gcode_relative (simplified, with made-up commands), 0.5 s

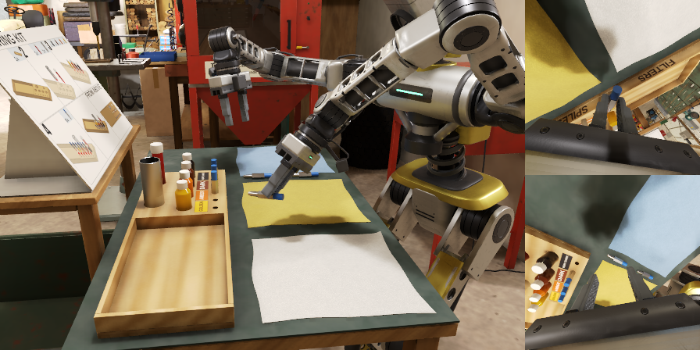R 375 -345 162, -5 20 -98, -97 -25 0, 51. L 482 -31 90, 61 -18 -77, 75 45 49, 16. Base. Camera 937 634 453, -51 -78 -37, -83 55 -1

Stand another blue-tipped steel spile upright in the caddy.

T2 G91 G1 X10.4 Y-8.2 Z8.2 A9.9 B-4.0 C-15.4 S0.0
